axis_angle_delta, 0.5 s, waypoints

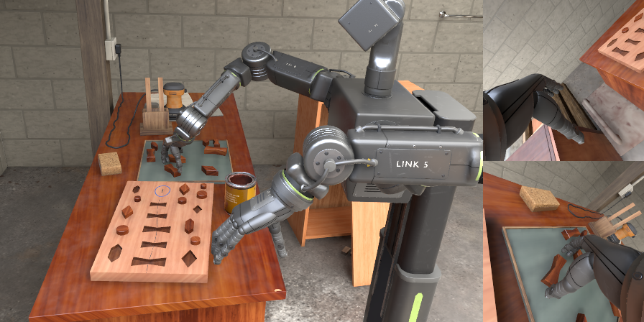R 568 -303 40, 0 0 -100, 62 -79 0, 72, tips 13 -3 104, 20 81 106, 6 81 105, -8 34 56, -18 33 50. L 353 446 272, 0 0 -100, -100 0 0, 81, tips 13 10 103, 18 -89 104, 3 -90 105, -11 -90 102, -24 -88 86. Base. Camera 393 1040 720, -3 -90 -44, -100 1 4

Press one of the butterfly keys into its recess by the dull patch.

right position: 0.0 0.0 -1.0; rotation: 0.20 -0.39 0.90 0.7; gripper: 6.6; thumb: 0.0 0.5 0.0; index: 0.0 -0.4 0.0; middle: -0.1 -0.5 0.0; ring: 0.0 0.0 -0.1; little: 0.0 0.0 0.0
left position: 0.0 0.0 0.0; rotation: 0.44 -0.78 -0.45 0.1
base: 0.0 0.0 0.0
